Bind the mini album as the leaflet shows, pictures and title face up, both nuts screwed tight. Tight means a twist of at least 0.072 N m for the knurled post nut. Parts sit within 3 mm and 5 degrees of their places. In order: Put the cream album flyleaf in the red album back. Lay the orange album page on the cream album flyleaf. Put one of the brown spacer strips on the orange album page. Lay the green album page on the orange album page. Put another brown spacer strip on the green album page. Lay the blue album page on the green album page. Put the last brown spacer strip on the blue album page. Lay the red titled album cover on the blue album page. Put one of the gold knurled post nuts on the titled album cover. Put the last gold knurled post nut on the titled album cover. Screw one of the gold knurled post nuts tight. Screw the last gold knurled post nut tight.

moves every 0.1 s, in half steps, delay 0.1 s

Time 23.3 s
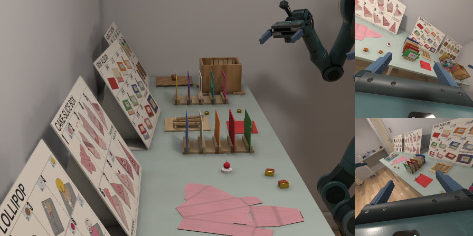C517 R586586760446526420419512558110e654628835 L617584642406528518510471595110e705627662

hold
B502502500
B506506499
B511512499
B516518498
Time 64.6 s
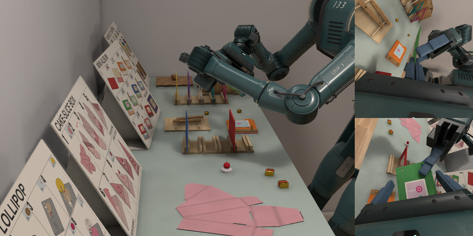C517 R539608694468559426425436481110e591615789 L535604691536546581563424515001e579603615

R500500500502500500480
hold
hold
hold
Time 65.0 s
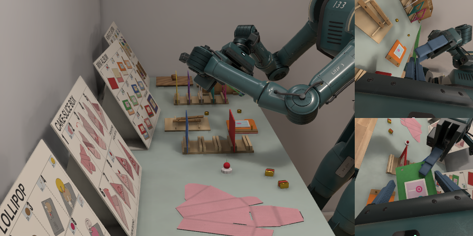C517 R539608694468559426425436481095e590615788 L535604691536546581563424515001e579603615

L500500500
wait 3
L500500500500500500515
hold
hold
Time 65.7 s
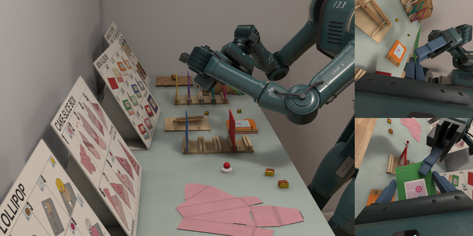C517 R539608694468559426425436481093e590615788 L535604691536546581563424515002e579603615

hold
L497496493500500500510
L490488479
L482478461
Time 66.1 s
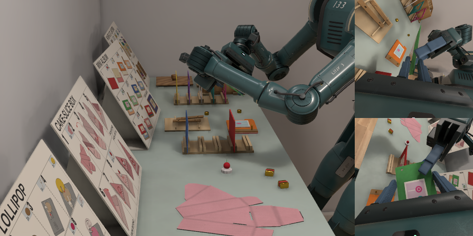C517 R539608694468559426425436481093e590615788 L535603690536546581563424515026e578602614

L472470441
R501504504500502498500 L467476432498502510500
R506512509500504492500 L465496433497504522500
R511522517501506484500 L468514440495508532500
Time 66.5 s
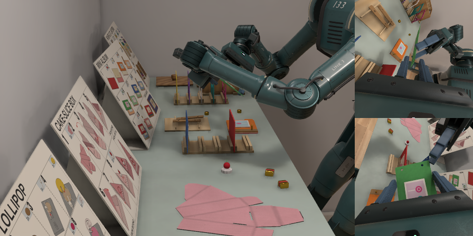C517 R539609694468560427424437482093e591615789 L529598678535548580567427515026e577596610

R515534526503508474500 L468522446495508534500
R520542533503510468500 L470524449495508534500
R521546535503512466500 L470524449497508534500
R523548536503512466500e526508514 L470522451496510536500
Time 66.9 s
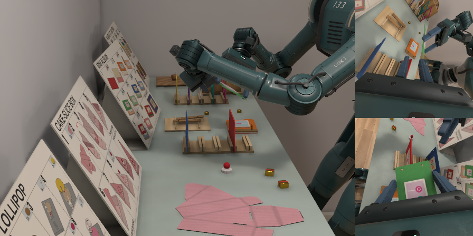C517 R543616700476566429413453486093e595616793 L522603666526558577583446512026e577594605

R525550538504512464500 L468522450494508536500
R525550538506512464500 L468522450495508534500
R523548538506512464500 L468522448495508534500
R521546535503512466500 L470522451494508536500
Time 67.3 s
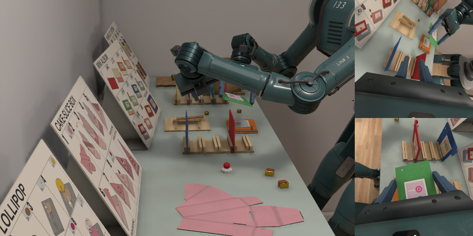C517 R548627708488574433403478494093e600617797 L515608656515566574595470508026e579592602

R522548533503512468500 L468522450494508536500
R517546526503510474500 L470526457497508532500
R509544514 L472532468498508530500
R503532505501502496500 L479536485497506524500
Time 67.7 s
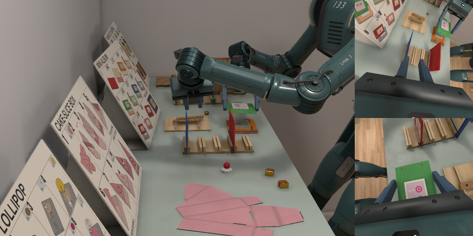C517 R552637714499576435400499501093e605618799 L509613646502570571600494503026e581592599

R502518500500500498500 L488532510
L496526518e501518515
L499512512
hold
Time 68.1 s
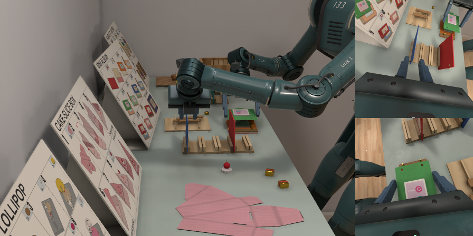C517 R552640714500576436400501501093e606618799 L506619647498571571600502501026e581595601

L500498500500500502500
L500500500
hold
hold
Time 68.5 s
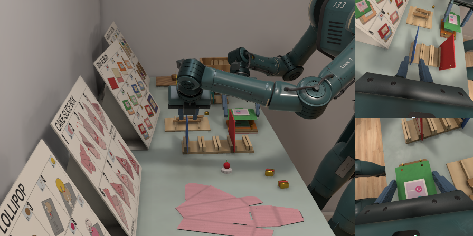C517 R552640714499576436400500501093e606618799 L506619647497571570600503501026e581595601

R500504490
R501506478
R500506473
R499506475502500500500
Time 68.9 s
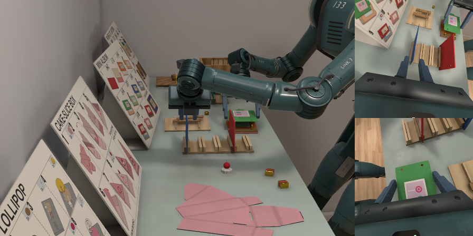C517 R552641711499576436400500501093e604619796 L507619647497571570600503501026e581595601

R499508484
R501510494
R500512500
R500510502
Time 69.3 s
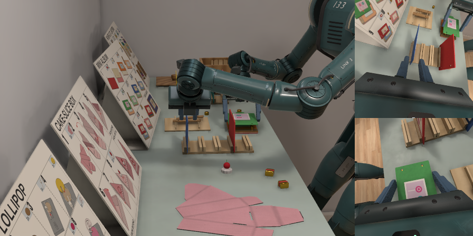C517 R552643709499577436400500501093e604620795 L507619647497571570600503501026e581595601

R500506500
R500504500
hold
hold
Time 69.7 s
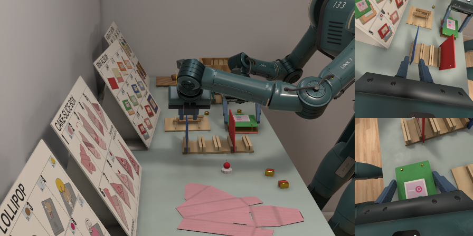C517 R552644709499577436400500501093e604620795 L507619647497571570600503501026e581595601

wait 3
R500502500
R500504500498500500500
R502508500
R500508500e507506495
R500508500
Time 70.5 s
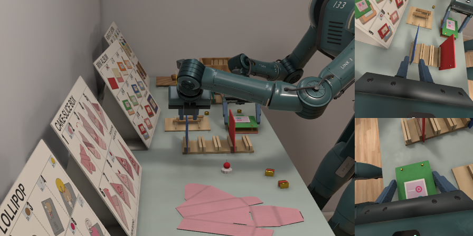C517 R552645709499576435400500501093e605621795 L507619647497571570600503501026e581595601

R500508500
hold
hold
hold
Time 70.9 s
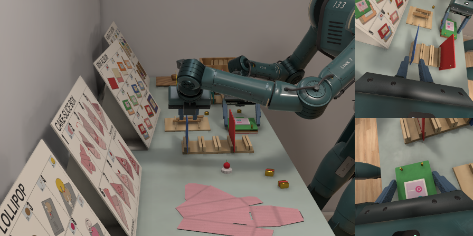C517 R552646709499576435400500501093e606621794 L507619647497571570600503501026e581595601

R500500500500500500510
R500500500500500500509
hold
hold
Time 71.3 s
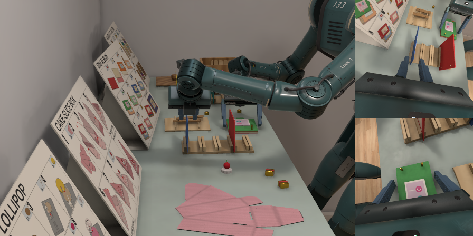C517 R552646709499576435400500501102e606621794 L507619647497571570600503501026e581595601

R500490502500500500508
R499472504
R483458511
R457452521
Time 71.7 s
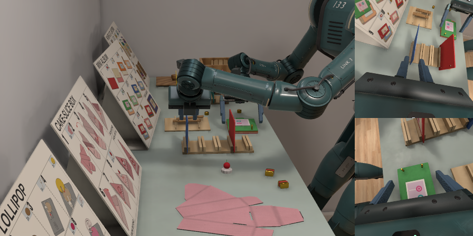C517 R551641710499576435400500501110e604620795 L507619647497571570600503501026e581595601

R428460532500498500500
R409480536
R398494536500498500500
R394498535500498500500e441476469
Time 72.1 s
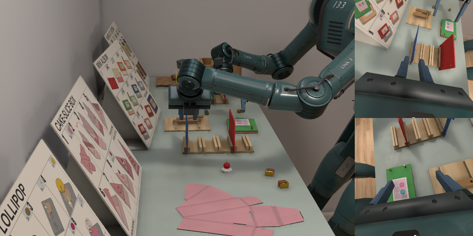C517 R533636717500576436400500500110e592614793 L507619647497571570600503501026e581595601

R396498535500498500500
R401498534500498502500
R417498527
R441498520
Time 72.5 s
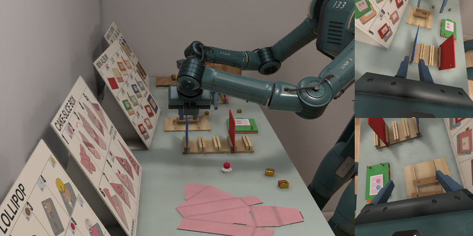C517 R512635724501576435400500498110e580607786 L506619647497571570600503501026e581595601

R465500513502500500500
R482502506
R494502501
hold
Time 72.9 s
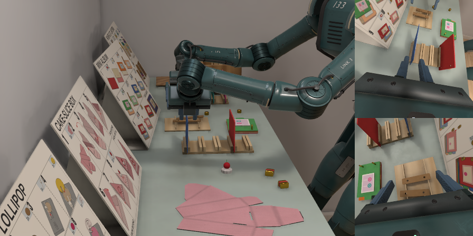C517 R507635725501576436400500498110e577605784 L507619647497571570600503501026e581595601

hold
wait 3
R499510496
R500522492
R501534488500498500500
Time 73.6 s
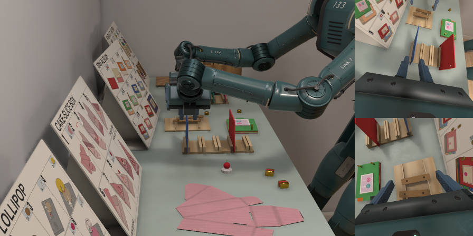C517 R507637724501577436400500498110e577605783 L507619647497571570600503501026e581595601

R499538487
R500534490
R500526492
R501516496
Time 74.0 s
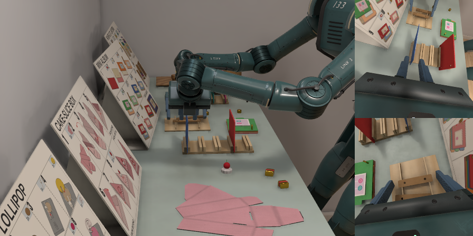C517 R507644722502577436400500497110e577607781 L507619647497571570600503501026e581595601

hold
R500500500
R500498500500500500480
hold
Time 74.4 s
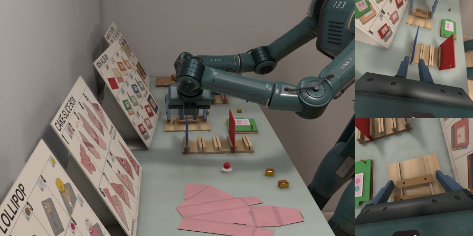C517 R507645722502577436400500497109e577607781 L507619647497571570600503501026e581595601

R500500500
hold
hold
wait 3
R500484500
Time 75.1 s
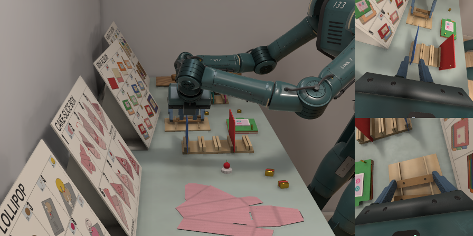C517 R507645722502577436400500497094e577607781 L507619647497571570600503501026e581595601

R502466498
R518450494e508502512
R538446486500502500500
R565464475
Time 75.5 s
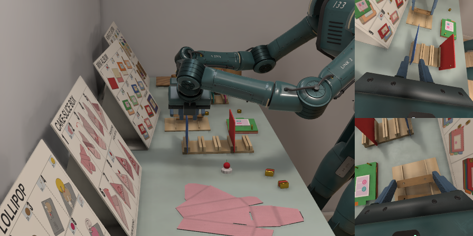C517 R509637721501577436400500498094e579607784 L506619647497571570600503501026e581595601

R585486467500502500500
R595502465
R595504465498502498500
R594504463498502498500e550530515
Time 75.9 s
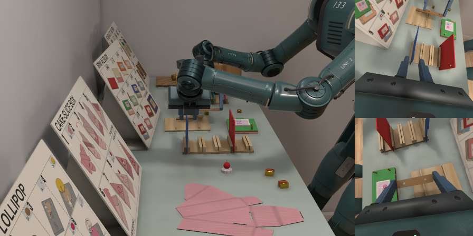C517 R525634715500577436400499500094e587612789 L507619647497571571600503501026e581595601

R594504463e549528510
R589506466500502500500e545524510
R578510470e539520508
R551518480e530516502
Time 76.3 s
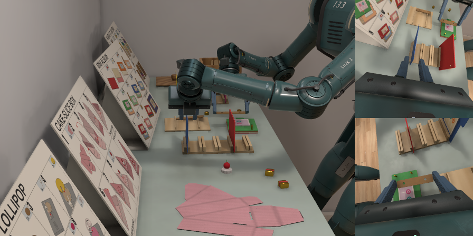C517 R547636707498577436400500502094e599619792 L507619647497571571600503501026e581595601

R524524491
R507520495
hold
R500504500
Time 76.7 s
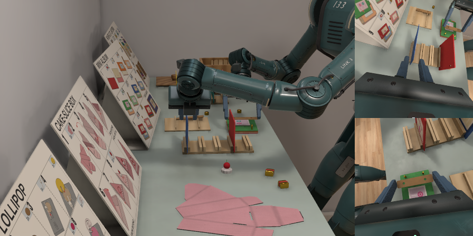C517 R552640705499577436400500501094e602621792 L506619647497571570600503501026e581595601

hold
hold
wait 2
R500500490 L500512510
R498502479 L499526522500498500500
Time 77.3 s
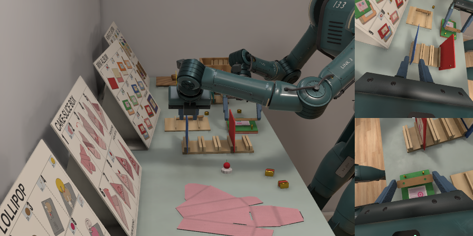C517 R552640705499577436400500502094e602621792 L506619647497571570600503501026e581595601

R500504473 L498538536
R499504475 L497542542
R499506484 L498540538
R499510496 L500532529
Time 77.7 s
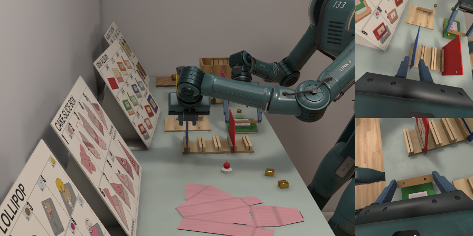C517 R552640700499577436400500501094e600622788 L506626654497571571600503502026e581598604

R500510500 L499516516
R502510500
R502508500 L500500500
R500506500
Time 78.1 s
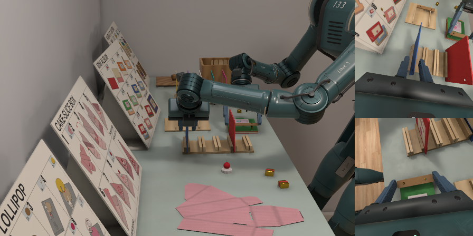C517 R552643699499577436400500501094e601622788 L506630658497571571600503502026e581600606

hold
R500502500
L500500500500500500474
hold
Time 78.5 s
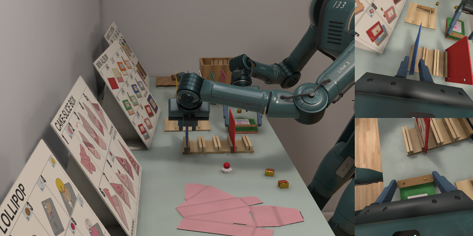C517 R552643699499577436400500501094e601622788 L506630658496571571600503502026e581600606

hold
hold
hold
hold
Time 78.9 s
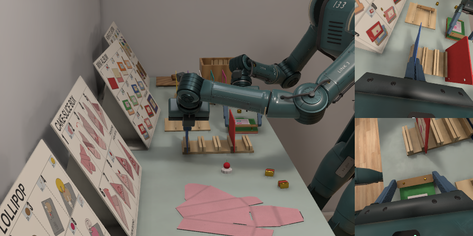C517 R552643699499577436400500501094e601622788 L506630658496571571600503502001e581600606

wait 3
R500502500502500500500
R500504500
R500506500
R500508500
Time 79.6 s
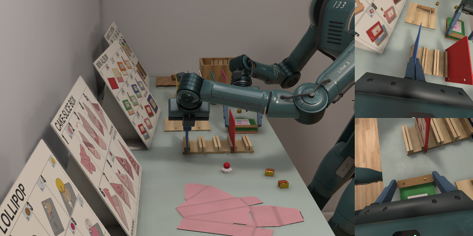C517 R552644699499577436400500501094e601622788 L506630658496571571600503502001e581600606

R500508500
hold
hold
hold
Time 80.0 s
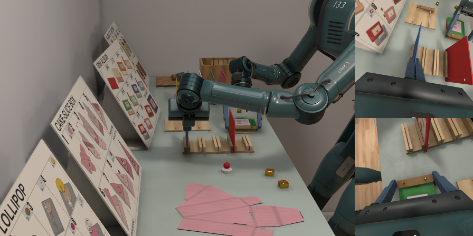C517 R552645699499577436400500501094e601622788 L506630658496571571600503502001e581600606

R500500500500500500510
R500500500500500500508
hold
hold
R500492500500500500509 L500490500
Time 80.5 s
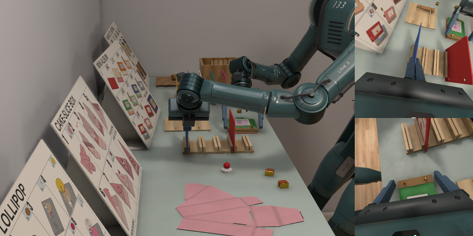C517 R552645699499577436400500501102e601622788 L506630658496571571600503502001e581600606

R500478502 L500472500
R497456505499498504500 L500444500
R496434509498496510500 L498416500
R492426509498494518500 L500398502
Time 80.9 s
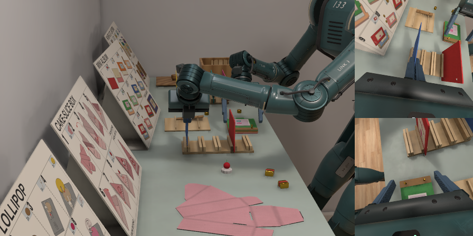C517 R551636700497577436400496500102e599620789 L506619658496571570600503502001e580596604

R489434504499492526500 L501390504500500498500
R488442499496490530500e491492506 L511408515502498488500
R485444501495488532500e492492507 L528444532503494474500
R485442501497488532500 L539478545505492466500
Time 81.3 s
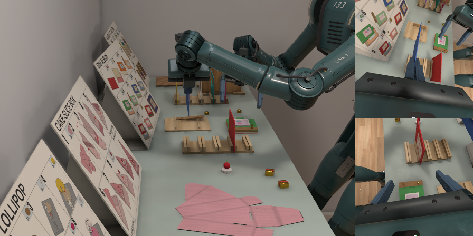C517 R549623701486573433403475493110e596618791 L509601661501570571600494504001e576590604

R485442501497488532500 L543498548506492462500
R488444499495488532500 L543506548506492462500
R488444499495488534500 L543508550504490462500
R488444499495490532500 L543508550504490462500
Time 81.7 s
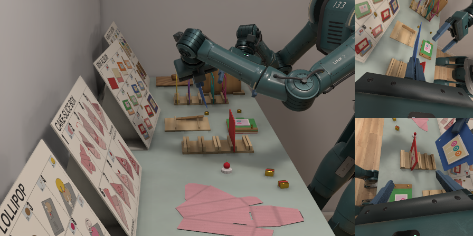C517 R546611701475567430413453486110e593614794 L518601672515565574594467510001e575593608

R488446499496490530500 L543508550506492462500e503528523
R490456500497492524500 L541508548506492462500
R494470501498494518500 L543506550506492462500
R496482501500496510500 L541506548504492462500
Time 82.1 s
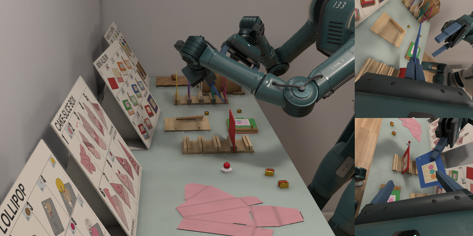C517 R544601701468560427424437483110e592612795 L527603682528556578580441514001e576598612

R498492500499498504500 L539504547506492464500
L531504539504492470500
L523504527503494478500
L515502515502498488500
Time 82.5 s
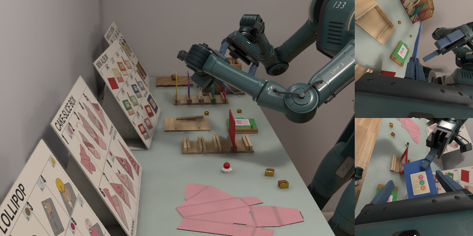C517 R544600701467559426425436482110e591612795 L533603690535548581565426515001e578602615

L507502508501500494500
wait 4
L500500500
hold
hold
R494506491
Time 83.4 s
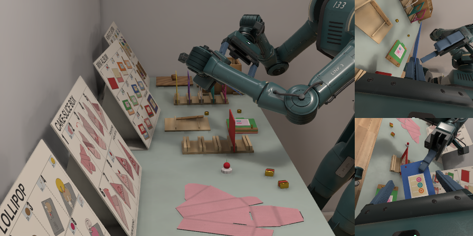C517 R544600701467559426425436482110e591612795 L535604691536545581562423515001e578603615

R488514479
R483522472500498500500
R482526470
R483526476
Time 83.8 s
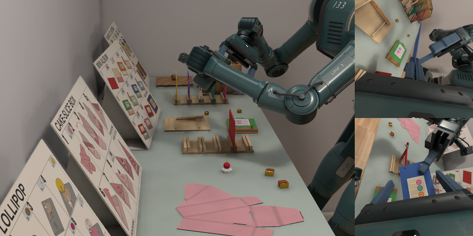C517 R541604697468559426425436481110e590614791 L535604691536545581562423515001e578603615

R485522485
R491512494
R496504499
hold
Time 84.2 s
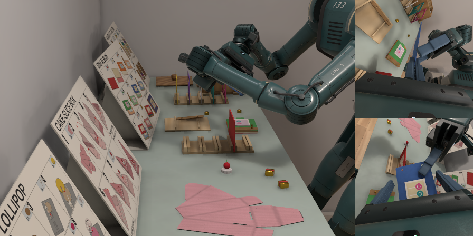C517 R538608694468559426425436481110e590614789 L535604691536545581562423515001e578603615

R500500500500500500480
hold
hold
hold
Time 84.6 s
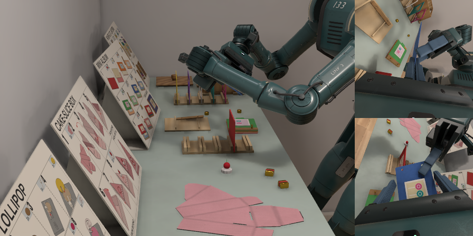C517 R538608694468559426425436481095e590614789 L535604691536545581562423515001e578603615

hold
hold
L500500500500498500500
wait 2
L500500500500500500515
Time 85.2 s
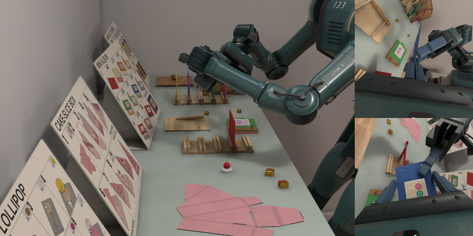C517 R538608694468559426426436481093e590614789 L535604691536545581562423515001e578603615

hold
hold
hold
L498498498500500500510
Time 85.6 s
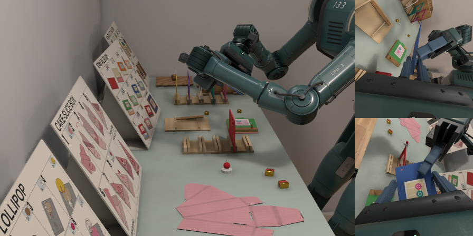C517 R538608694468559426425436481093e590614789 L535604691536545581562423515016e578603615

L493490484
L485482466
L478474442499500504500
R500502500 L477472424500502510500
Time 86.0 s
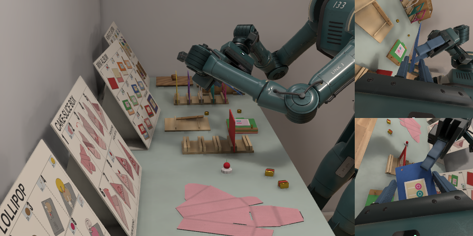C517 R538608694468559426425436481093e590614789 L533602688536546581562423515026e578602614

R503508507501502494500 L490490424497506522500
R507518514502504488500 L505512436495508532500
R515530524502508480500e519508508 L516524444496510536500
R520540529504510472500 L516526444496510538500
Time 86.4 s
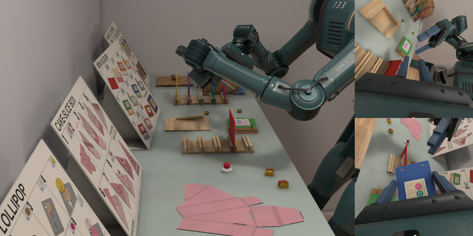C517 R539610696470561427421441482093e592615790 L531600671530554579576436514026e582599603

R522546533503512466500 L516526444494510538500e541512462
R523548538503512466500 L516526444494510536500
R525548538503512466500 L516526446496510536500
R523548538506512464500 L514526444496510538500
